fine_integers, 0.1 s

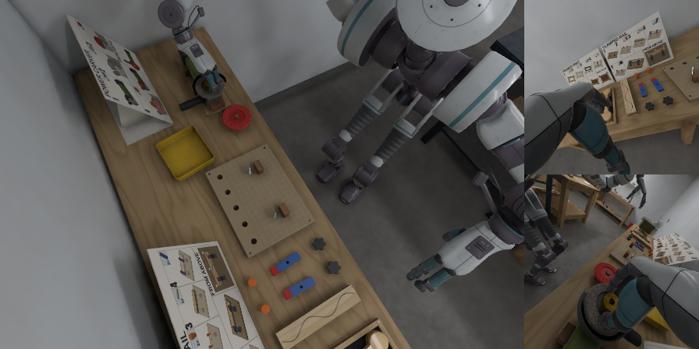R 536 -523 976, -1 2 -100, 13 99 2, 44, tips 22 26 153, 34 89 155, 9 90 155. L 550 380 1122, 0 0 -100, -100 0 0, 119, tips 21 14 152, 30 -130 154, 6 -130 154. Base. Camera 925 154 1868, -28 -27 -92, -72 69 1
53572,-52326,97623,-2070,-31254,-285,4365,2164,2555,15344,3377,8917,15492,918,9004,15471,54974,37995,112226,22211,-22209,20,11900,2137,1350,15194,2995,-12958,15361,582,-13009,15449,0,0,0

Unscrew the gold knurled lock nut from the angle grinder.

53594,-52329,97723,-6427,-30800,-370,3438,2164,3055,15344,3377,8317,15492,918,8404,15471,55000,38112,112172,22215,-22213,8,11900,2136,1350,15194,2994,-12958,15361,582,-13009,15449,-1,7,-4
